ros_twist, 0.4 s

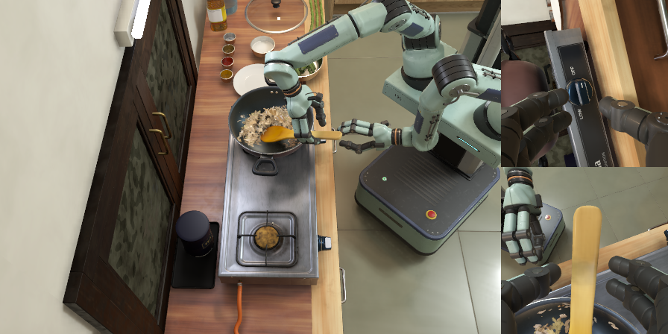R 619 -209 1014, -17 45 -88, 93 36 0, 56, tips 0 -40 177, 15 38 178, -15 38 178. L 470 -202 832, 53 -80 -29, -5 31 -95, 34, tips 0 29 177, 15 -28 178, -15 -27 178. Camera 1370 408 2325, -32 -43 -84, -73 68 -6

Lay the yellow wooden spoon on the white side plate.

right_twist: {linear: {x: 0.000, y: 0.007, z: -0.039}, angular: {x: 0.00, y: 0.00, z: 0.00}}
right_gripper: {position: 0.041}
right_thumb: {thumb_x: 0.000, thumb_y: 0.014, thumb_z: 0.000}
right_index: {index_x: 0.000, index_y: -0.014, index_z: 0.000}
right_middle: {middle_x: 0.000, middle_y: -0.014, middle_z: 0.000}
left_twist: {linear: {x: 0.000, y: 0.000, z: 0.000}, angular: {x: 0.00, y: 0.00, z: 0.00}}
left_gripper: {position: 0.034}
left_thumb: {thumb_x: 0.000, thumb_y: 0.000, thumb_z: 0.000}
left_index: {index_x: 0.000, index_y: 0.000, index_z: 0.000}
left_middle: {middle_x: 0.000, middle_y: 0.000, middle_z: 0.000}
